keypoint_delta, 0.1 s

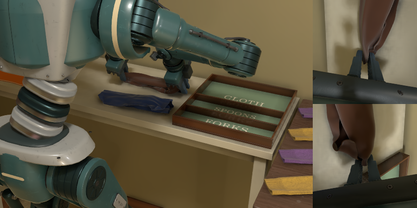R 104 696 1445, 30 86 41, 37 -50 78, 12. L -108 697 1547, 14 86 48, -38 50 -78, 13. Base. Camera 719, 0 46 89, 100 -1 0

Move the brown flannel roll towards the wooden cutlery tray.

R501498499498504495504496507 L498500501496503495502497506 B500500500
